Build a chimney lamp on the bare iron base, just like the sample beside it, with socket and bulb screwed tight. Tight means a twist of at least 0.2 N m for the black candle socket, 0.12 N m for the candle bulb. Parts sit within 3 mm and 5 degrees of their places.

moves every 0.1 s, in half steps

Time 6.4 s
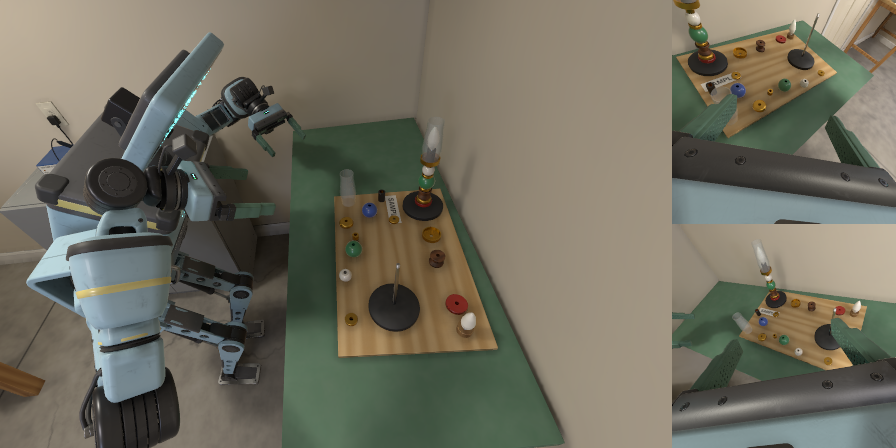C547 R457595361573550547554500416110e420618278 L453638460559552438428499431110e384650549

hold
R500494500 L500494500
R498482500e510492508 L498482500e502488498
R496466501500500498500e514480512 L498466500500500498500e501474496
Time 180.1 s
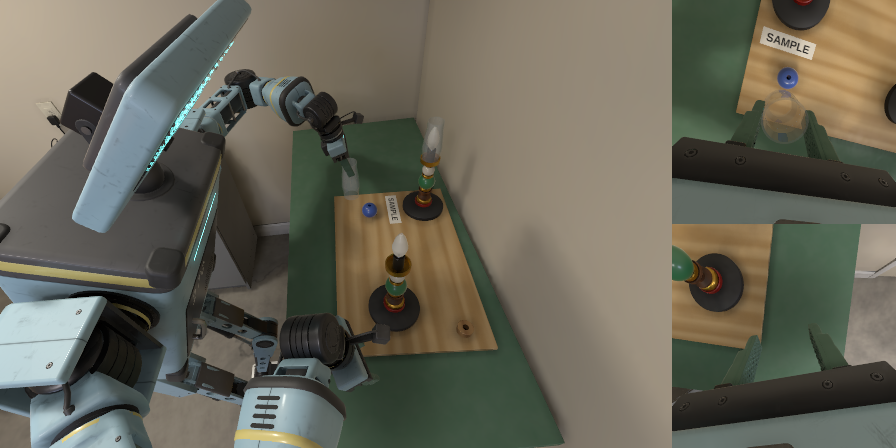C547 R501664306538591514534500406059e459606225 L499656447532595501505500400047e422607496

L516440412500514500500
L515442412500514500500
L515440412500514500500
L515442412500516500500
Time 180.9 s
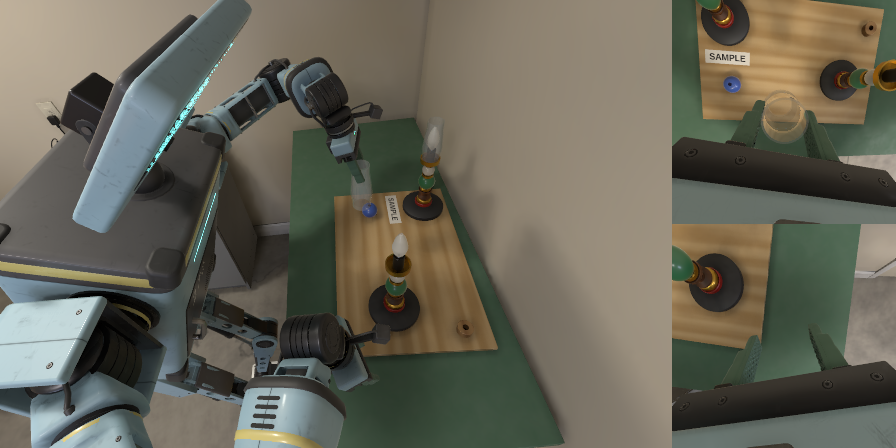C547 R501664306538591514534500406059e459606225 L506631411531595495484500401047e455596479

L515442412500514498500e558460437
L515440414500514498500e551462436
L515438414500514500500
L515442412500514500500
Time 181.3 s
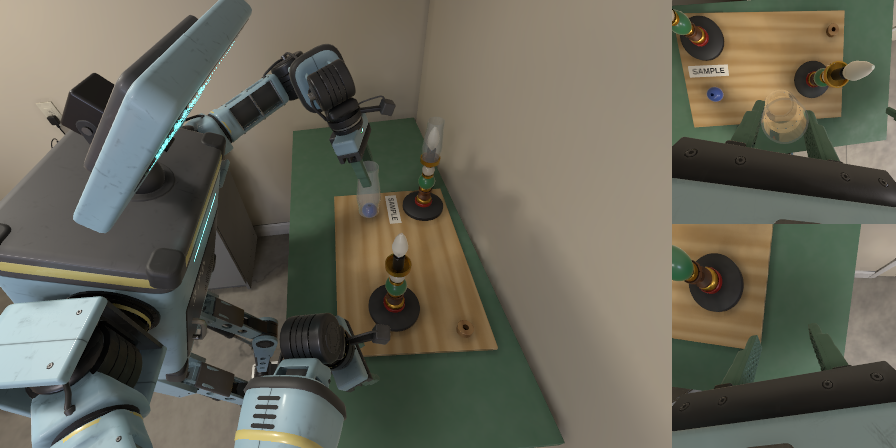C547 R501664306538591514534500406059e459607225 L509617390530595491472500404047e468587464

L515442412500514498500
L513442412498514500500
L513442416498514500500
L512448423500514498500
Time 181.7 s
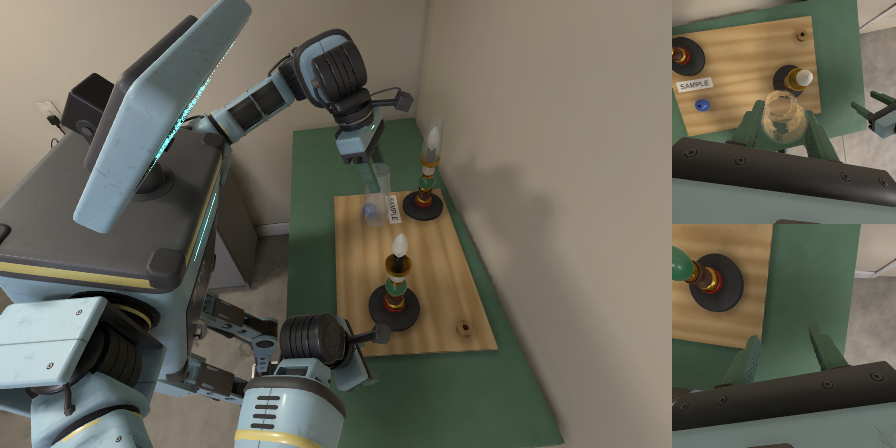C547 R501664306538591514534500406059e459607225 L513604370529595488462500408047e475579446

L509458439500510498500
L507472460500506500500
L505486481500504500500
hold
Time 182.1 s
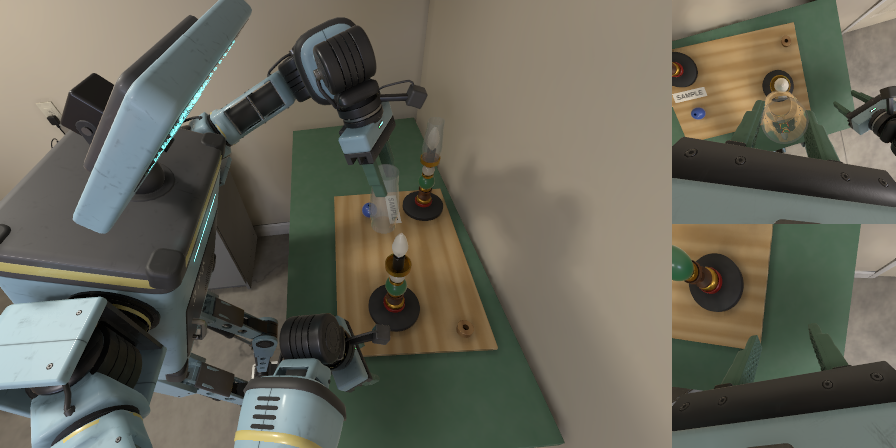C547 R501664306538591514534500406059e459607225 L514597361528595487457500410047e477575436

hold
hold
hold
hold
L521504492
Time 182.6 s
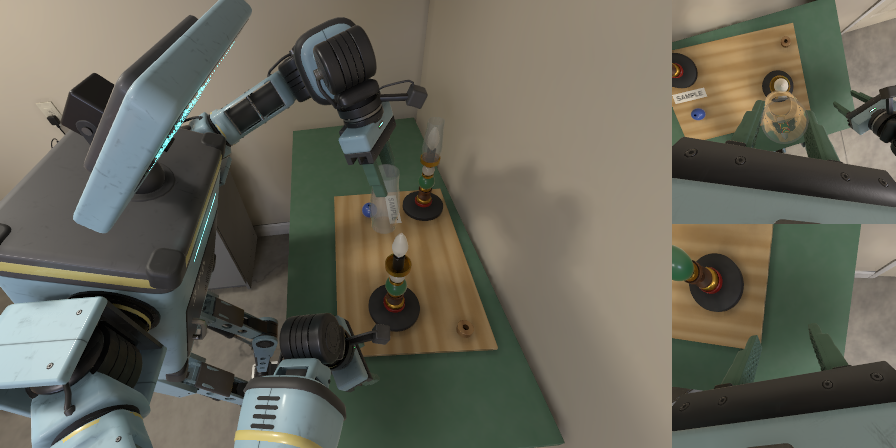C547 R501664306538591514534500406059e459607225 L514597361528595486456500410047e477575436

L540510485
L542518482
L532524486
L517536493
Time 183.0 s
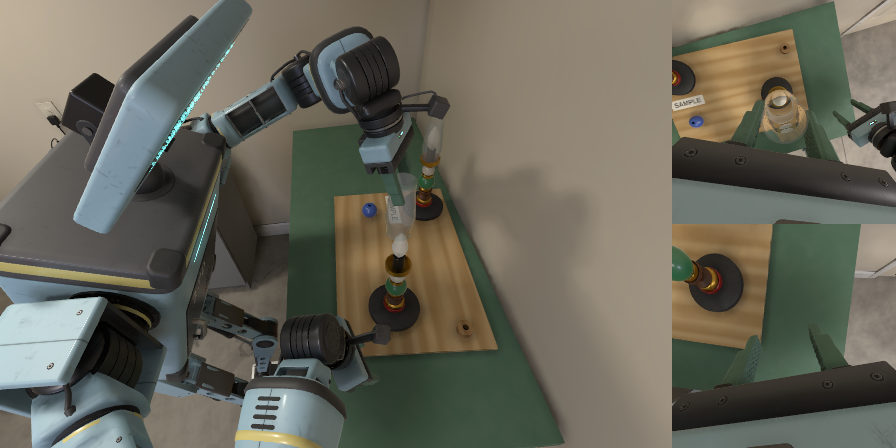C547 R501664306538591514534500406059e459607225 L522600358528595486456500410047e479577431

L504548499
L500558500
L500562500
L500566500e504526513
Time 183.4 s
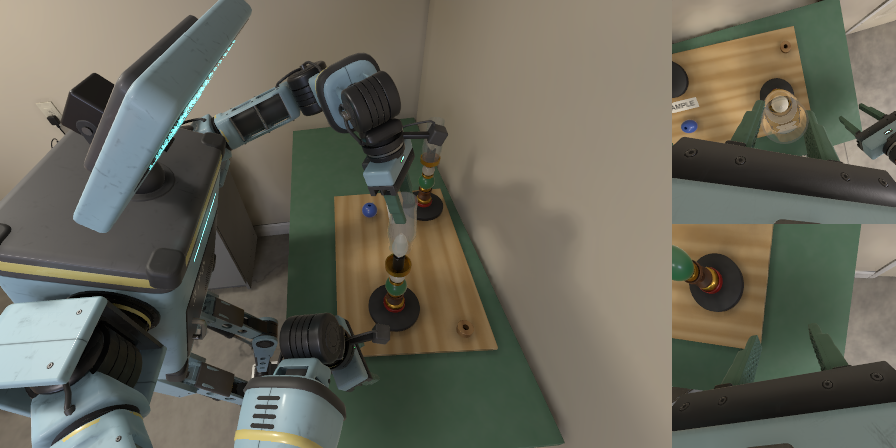C547 R501664306538591514534500406059e459607225 L523613357529595486456500410047e481584434

L500566500
L500552502
L500538502
L498518500
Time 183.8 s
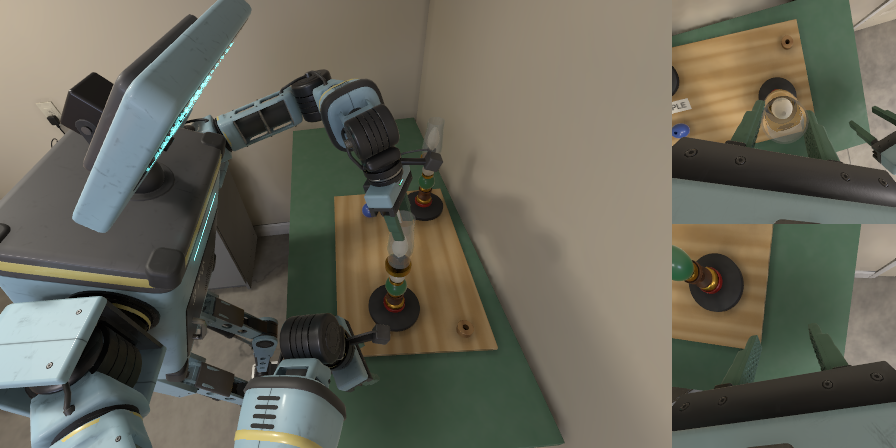C547 R501664306538591514534500406059e459607225 L523625357528595486456500410047e481589436

hold
hold
hold
L500502498
L500506498
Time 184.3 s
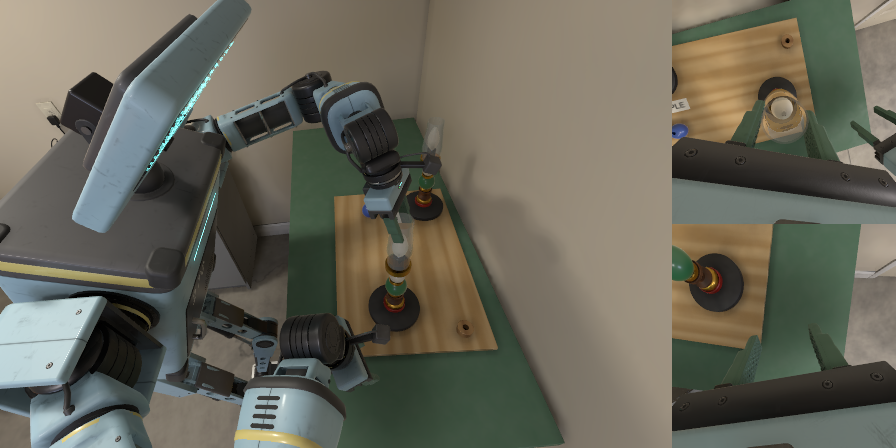C547 R501664306538591514534500406059e459606225 L523626357528595486456500410047e481589436

L500508498
L500508500
L500508500
L500506500
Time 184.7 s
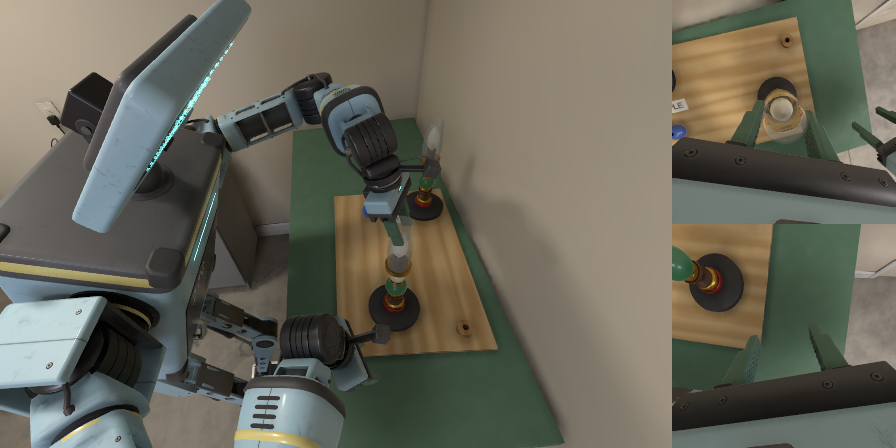C547 R501664306538591514534500406059e459606225 L523628357528595486456500410047e482590436

hold
hold
hold
L500504500
L500508500
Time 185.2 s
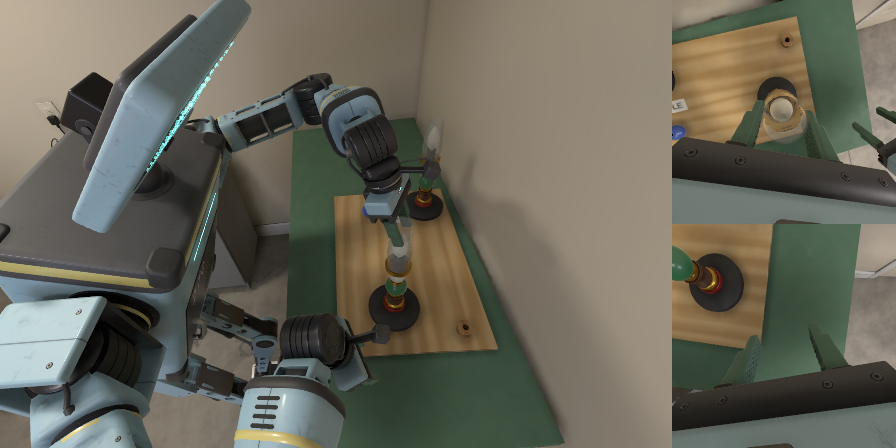C547 R501664306538591514534500406059e459606225 L523629357528595486456500410047e482591436

L500508500
L500504500500500500523
hold
hold
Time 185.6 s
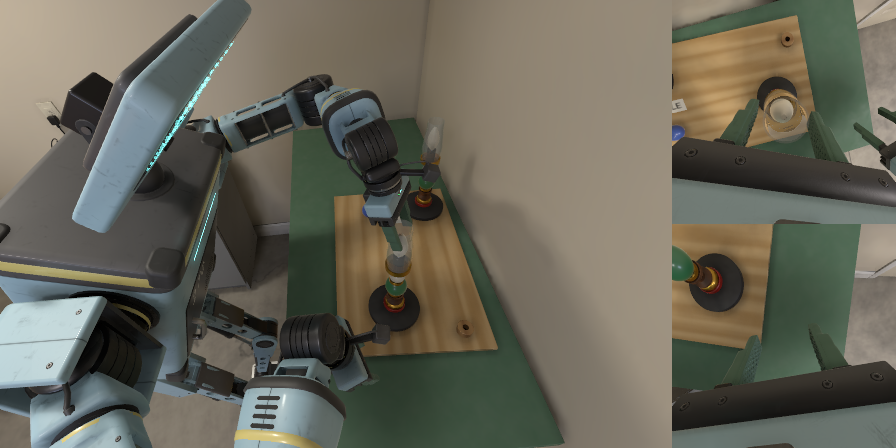C547 R501664306538591514534500406059e459606225 L523630357528595486456500410061e482591436

hold
hold
hold
L481492509
L463486521
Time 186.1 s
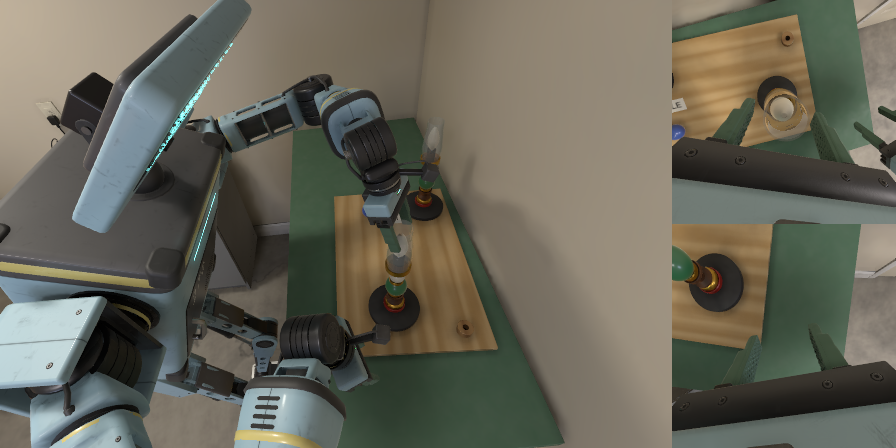C547 R501664306538591514534501406059e459607225 L521629358528595486456500410070e481591437

L456486536500498498500
L456494549500496498500
L473512564498494498500
L493532574497492496500
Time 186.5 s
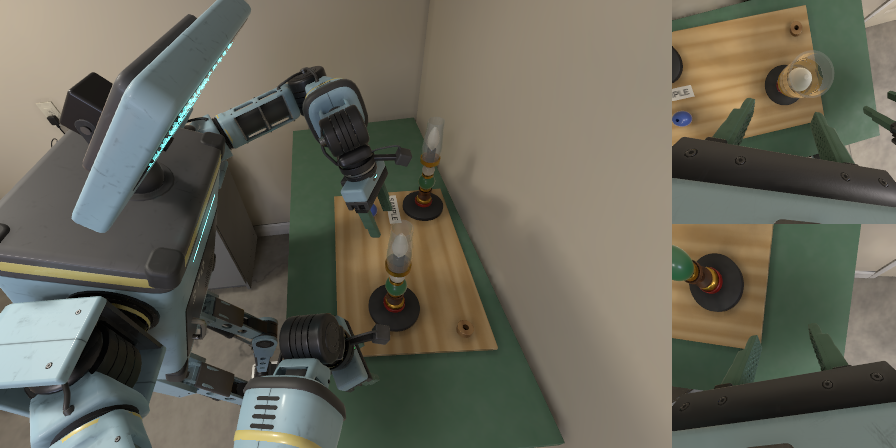C547 R501664306538591514534501406059e459606225 L513629368531594486459500409070e477591449

L505544582499490496500
L509548586499488496500
L509550586499488496500e458528569
L509548586499488494500e452528570
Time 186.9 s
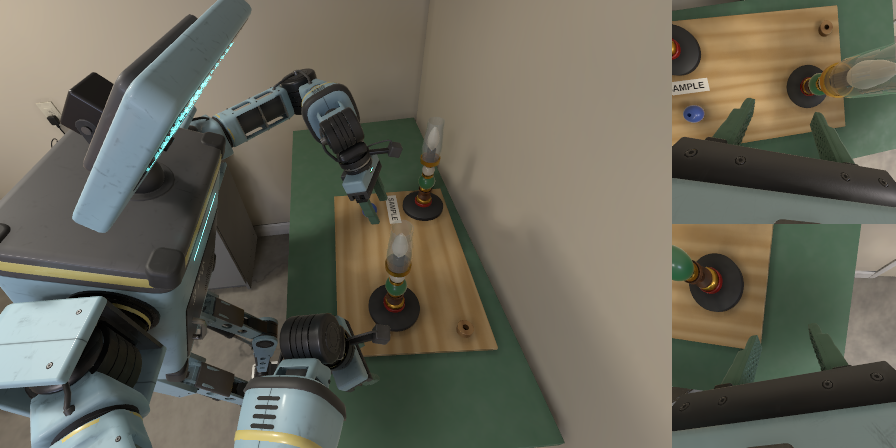C547 R501664306538591514534501406059e459606225 L514638384534593488466500406070e469598465

L509546582499490494500e452526560
L510544575497490496500e453524553
L508532557499492496500
L503524538500496498500
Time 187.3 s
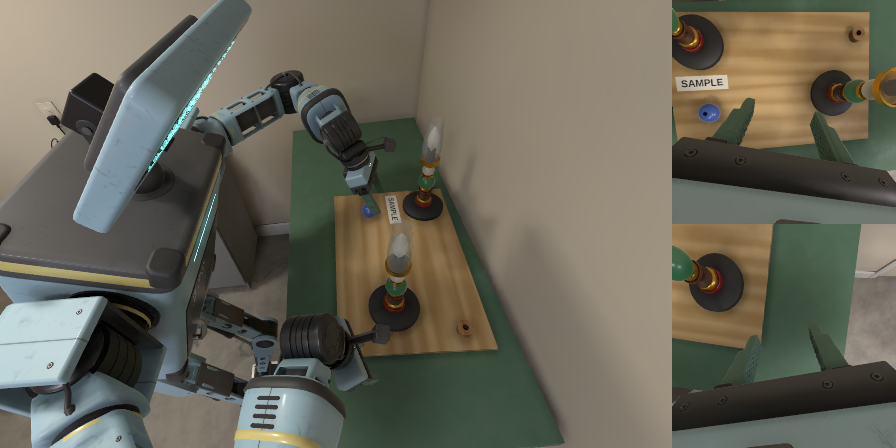C547 R501664307538591514534500406059e459607225 L516648403539592489474500404070e459604476

L503508518500498498500
hold
L500500500
hold
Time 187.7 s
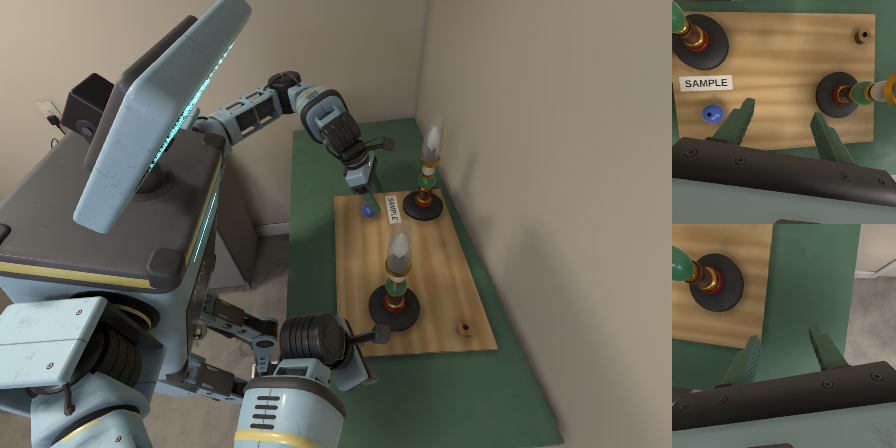C547 R501664306538591514534500406059e459607225 L516649405540591489474500403070e457604478

hold
hold
L500500500
hold
